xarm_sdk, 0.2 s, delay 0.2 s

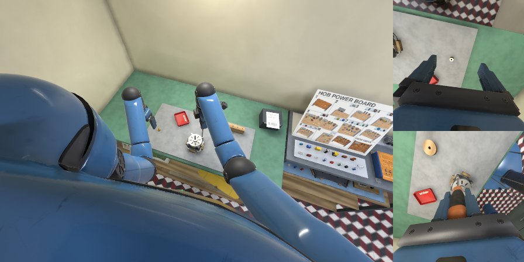R 499 183 223, 0 -1 -100, -75 -66 1, 30. L 400 480 165, 0 0 -100, -10 99 0, 94. Base. Head 25 60. Camera 89 28 912, 45 21 -87, 43 -90 0
right.set_servo_cartesian([498.7, 182.7, 223.1, 179.5, -0.2, -48.7])
right.set_gripper_position(273)
left.set_servo_cartesian([399.7, 480.0, 164.7, 179.9, -0.1, -174.2])
left.set_gripper_position(850)
base.move(0.0, 0.0, 0.0)
head.move(25.2, 60.3)

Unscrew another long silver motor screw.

right.set_servo_cartesian([501.4, 182.8, 219.8, 179.6, 0.1, 3.2])
right.set_gripper_position(221)
left.set_servo_cartesian([400.2, 480.3, 164.3, 179.9, -0.1, -174.2])
base.move(0.0, 0.1, 0.0)
head.move(25.1, 60.3)
